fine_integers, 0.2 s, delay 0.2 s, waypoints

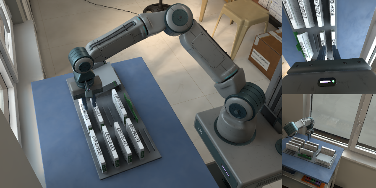R 587 -231 153, 0 -1 -100, 100 5 0, 22. Base. Camera 648 541 976, -23 -66 -71, -94 34 0
58739,-23075,15289,21554,22758,-160,2167,0,0,0

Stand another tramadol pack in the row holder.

59934,-12978,14333,21596,22744,-154,2167,-7,-2,-9
